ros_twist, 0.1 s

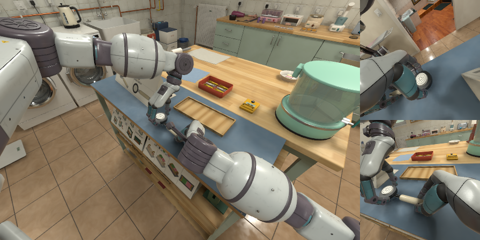R 610 196 22, 19 61 -77, 95 -30 0, 9, tips 23 35 153, 24 73 154, 9 56 78. L 657 317 43, 0 0 -100, 96 -27 0, 57, tips 22 -19 153, 34 -98 155, 8 -93 154. Base. Head 24 44. Camera 233 33 514, 65 29 -70, 40 -91 0

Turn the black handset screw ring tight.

right_twist: {linear: {x: -0.004, y: 0.004, z: 0.013}, angular: {x: 0.00, y: 0.00, z: 0.00}}
right_gripper: {position: 0.010}
right_thumb: {thumb_x: 0.000, thumb_y: 0.000, thumb_z: 0.000}
right_index: {index_x: 0.000, index_y: 0.000, index_z: 0.000}
right_middle: {middle_x: 0.000, middle_y: 0.000, middle_z: 0.000}
left_twist: {linear: {x: 0.007, y: 0.007, z: 0.026}, angular: {x: 0.00, y: 0.00, z: 0.00}}
left_gripper: {position: 0.058}
left_thumb: {thumb_x: 0.000, thumb_y: 0.000, thumb_z: 0.000}
left_index: {index_x: 0.000, index_y: 0.000, index_z: 0.000}
left_middle: {middle_x: 0.000, middle_y: 0.000, middle_z: 0.000}
cmd_vel: {linear: {x: 0.000, y: 0.000}, angular: {z: 0.00}}
head: {pan: 0.00, tilt: 0.00}
